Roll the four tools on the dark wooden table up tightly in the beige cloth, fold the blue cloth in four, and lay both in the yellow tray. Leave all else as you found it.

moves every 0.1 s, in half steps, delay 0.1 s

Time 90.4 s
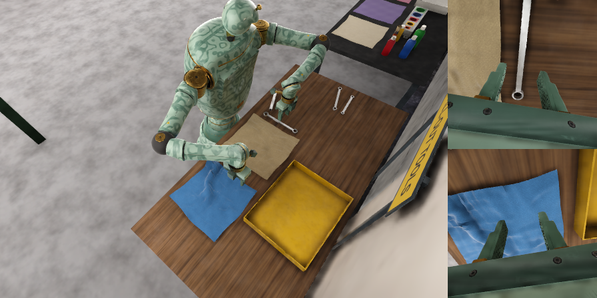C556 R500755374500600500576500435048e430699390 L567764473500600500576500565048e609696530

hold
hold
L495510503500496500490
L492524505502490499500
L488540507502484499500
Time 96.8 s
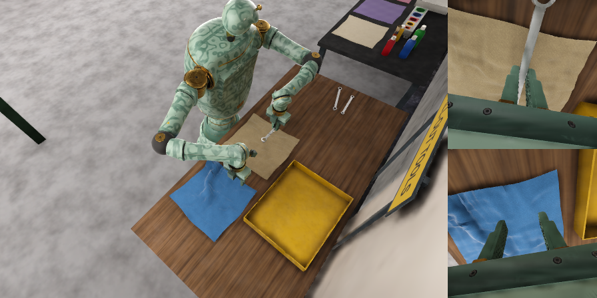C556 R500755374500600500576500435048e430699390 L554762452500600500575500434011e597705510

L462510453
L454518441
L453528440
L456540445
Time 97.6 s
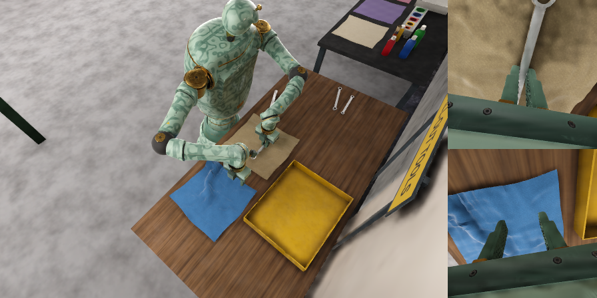C556 R500755374500600500576500435048e430699390 L540774433500600501575500434011e578713494

L501510502
L501502502
hold
L501496502
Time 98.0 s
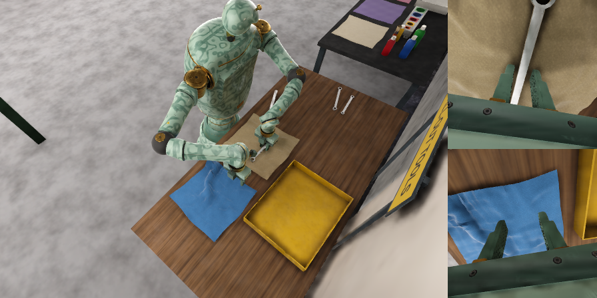C556 R500755374500600500576500435048e430699390 L539778433500600500575500434025e578715494

L505480504
L515462512
L540450530499498498500e545474526
L566448549500494500512e566472549
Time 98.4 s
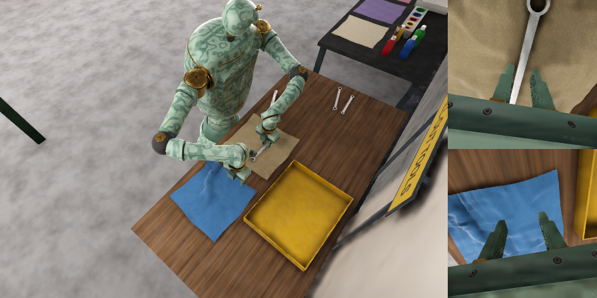C556 R500755374500600500576500435048e430699390 L542772435500600500575500434025e580712495

L587456564502492499500e577472567
L596466572502492499500
L601476576502492499500
L601482576500492500500
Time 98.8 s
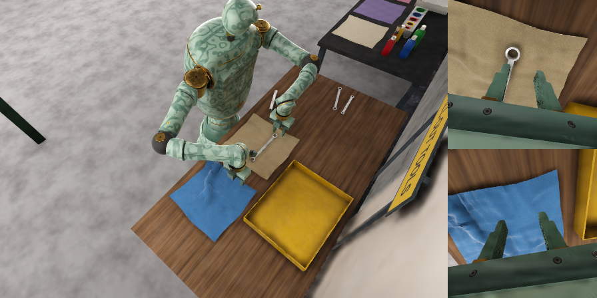C556 R500755374500600500576500435048e430699390 L560763448500600499579499438037e595707508

L601488576500492500500
L601490576503492501500
L602492578503492501500
L602494578502492499500
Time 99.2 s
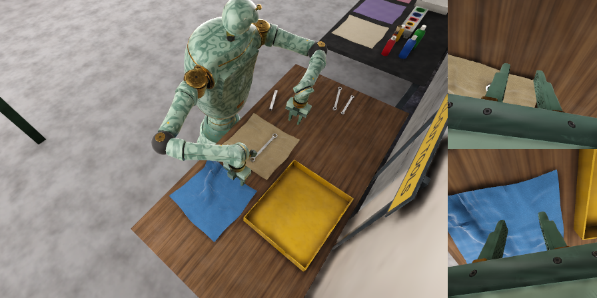C556 R500755374500600500576500435048e430699390 L582761464500600499582500443037e608704529

L601496576502492499500e520502596
L600498574502492499500
L601500576502492499500
L601500576500492500500
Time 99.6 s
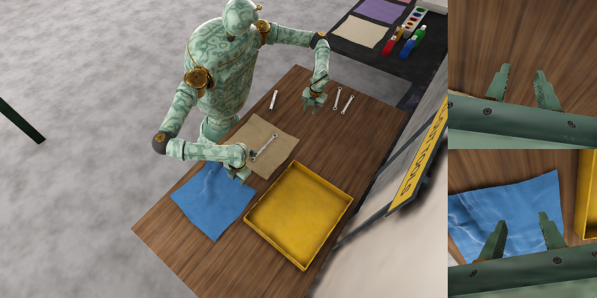C556 R500755374500600500576500435048e430699390 L604760480500600500585500448037e613704550

L601502576500490500500
L600506574502490499500
L600508574502492499500
L600512574501492497500
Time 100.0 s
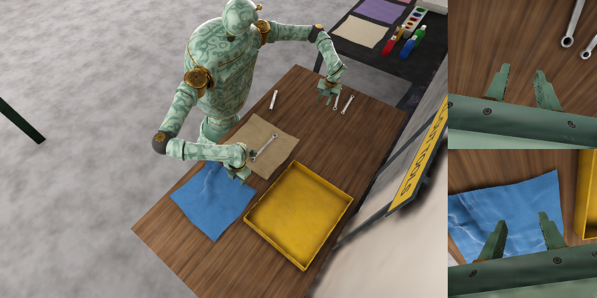C556 R500755374500600500576500435048e430699390 L626761496499600500589501454037e612704566

L599518573499492498500
L595520570499492498500
L575522557500494500500
L551518537502496499500
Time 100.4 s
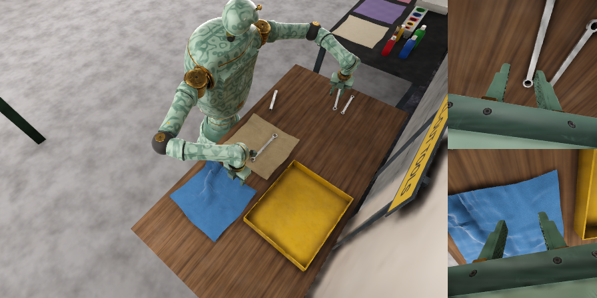C556 R500755374500600500576500435048e430699390 L647765512499600499591500459037e611705574

L526510519
L508502505
hold
hold
hold
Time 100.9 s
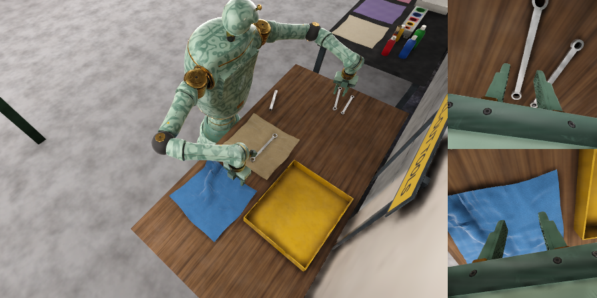C556 R500755374500600500576500435048e430699390 L652767516500600500592500460037e610706574

hold
L499500498
hold
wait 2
L502510503500498500500
